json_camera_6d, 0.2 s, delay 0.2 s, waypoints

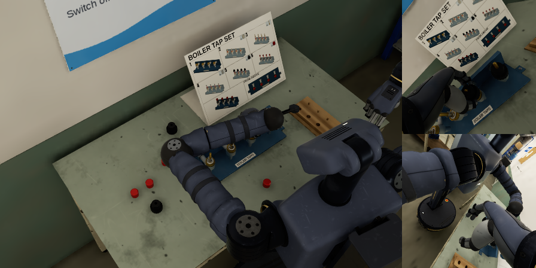R 550 -35 1317, -1 59 81, -70 57 -42, 53, tips 15 13 124, 24 81 125, 6 81 125, -10 40 66, -22 39 60. L 182 -14 1511, -1 58 81, 45 73 -52, 35, tips 15 -22 124, 24 -71 125, 6 -71 125, -10 -43 56, -22 -42 51. Base. Camera 2139, 0 -58 -81
{"right": {"position": [0.550, -0.035, 1.317], "rotation": [0.711, 0.571, -0.410, -0.703, 0.574, -0.420], "gripper": 0.053, "thumb": [0.015, 0.013, 0.124], "index": [0.024, 0.081, 0.125], "middle": [0.006, 0.081, 0.125], "ring": [-0.010, 0.040, 0.066], "little": [-0.022, 0.039, 0.060]}, "left": {"position": [0.182, -0.014, 1.511], "rotation": [0.893, -0.361, 0.267, 0.449, 0.727, -0.519], "gripper": 0.035, "thumb": [0.015, -0.022, 0.124], "index": [0.024, -0.071, 0.125], "middle": [0.006, -0.071, 0.125], "ring": [-0.010, -0.043, 0.056], "little": [-0.022, -0.042, 0.051]}, "base": [0.000, 0.000, 0.000]}

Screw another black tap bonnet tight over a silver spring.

{"right": {"position": [0.550, -0.036, 1.318], "rotation": [0.704, 0.576, -0.416, -0.710, 0.571, -0.412], "gripper": 0.054, "thumb": [0.015, 0.013, 0.124], "index": [0.024, 0.081, 0.125], "middle": [0.006, 0.081, 0.125], "ring": [-0.010, 0.041, 0.065], "little": [-0.021, 0.039, 0.060]}, "left": {"position": [0.182, -0.006, 1.522], "rotation": [0.893, -0.361, 0.268, 0.450, 0.727, -0.519], "gripper": 0.020, "thumb": [0.018, -0.049, 0.116], "index": [0.023, -0.058, 0.122], "middle": [0.006, -0.058, 0.121], "ring": [-0.010, -0.043, 0.056], "little": [-0.022, -0.042, 0.051]}, "base": [0.000, 0.000, 0.000]}
